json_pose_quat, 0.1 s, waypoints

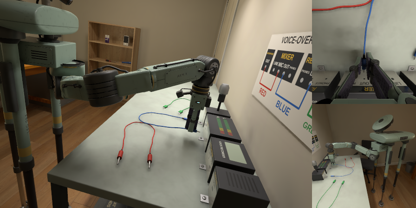R 755 -137 58, -1 0 -100, 26 97 0, 11. Base. Camera 533 -769 381, 10 93 -36, 99 -5 14
{"arm": {"position": [0.755, -0.137, 0.058], "rotation": [0.003, -0.130, -0.992, -0.001], "gripper": 0.011}, "base": [0.000, 0.000, 0.000]}

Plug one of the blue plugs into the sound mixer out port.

{"arm": {"position": [0.762, -0.137, 0.056], "rotation": [-0.001, -0.129, -0.992, 0.001], "gripper": 0.000}, "base": [-0.001, 0.000, 0.000]}
